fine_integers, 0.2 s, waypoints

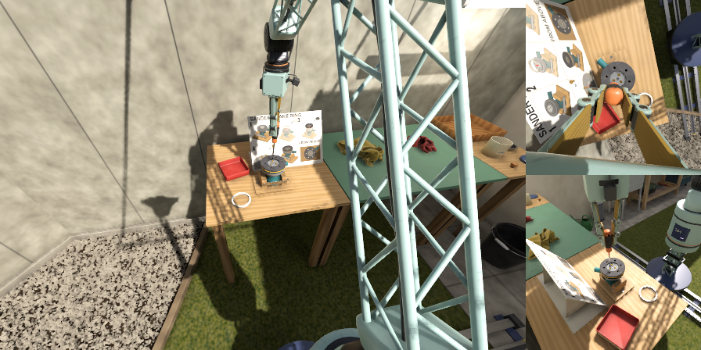R 853 -6 318, 0 0 -100, -90 43 0, 32. Base. Camera 62 194 778, 73 -14 -67, -19 -98 0
85261,-646,31783,16726,-26587,-87,3154,0,0,0

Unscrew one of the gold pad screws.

85163,-628,31483,16758,-26568,-87,2225,15,-20,-1
